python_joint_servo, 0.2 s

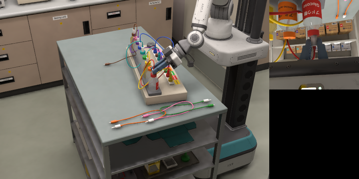R joints -43 35 109 -95 42 135, 612 306 169, 81 -16 -57, 20 98 0, 14. Torso joints 578. Base. Camera 1173 1487 924, -30 -78 -55, -92 38 -3
arm.servo_j([-0.742, 0.613, 1.907, -1.662, 0.732, 2.353])
arm.gripper.move(0.014)
torso.move(0.578)
base.move(0.000, 0.000, 0.000)

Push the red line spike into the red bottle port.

arm.servo_j([-0.744, 0.608, 1.914, -1.664, 0.733, 2.358])
arm.gripper.move(0.024)
